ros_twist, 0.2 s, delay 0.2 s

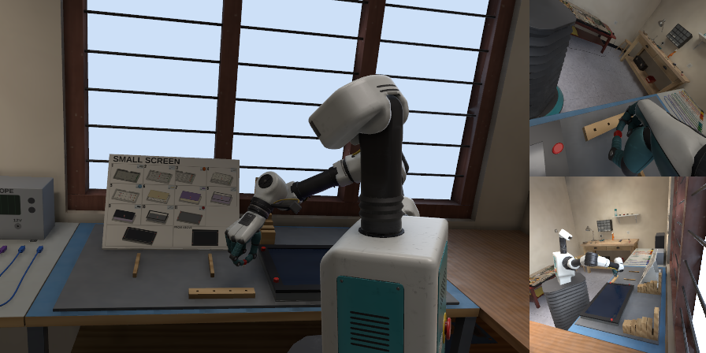R 432 -317 901, 1 3 -100, 26 97 3, 3, tips 18 34 106, 18 58 108, 7 45 63, -10 43 56, -22 42 51. Base. Camera -64 683 1433, 40 -88 -25, -90 -43 8

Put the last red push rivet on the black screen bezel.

twist: {linear: {x: 0.001, y: 0.002, z: 0.000}, angular: {x: 0.00, y: 0.00, z: 0.00}}
gripper: {position: 0.000}
thumb: {thumb_x: 0.000, thumb_y: 0.000, thumb_z: 0.000}
index: {index_x: 0.000, index_y: 0.000, index_z: 0.000}
middle: {middle_x: 0.000, middle_y: 0.000, middle_z: 0.000}
ring: {ring_x: 0.000, ring_y: 0.000, ring_z: 0.000}
little: {little_x: 0.000, little_y: 0.000, little_z: 0.000}
cmd_vel: {linear: {x: -0.089, y: -0.098}, angular: {z: -0.54}}
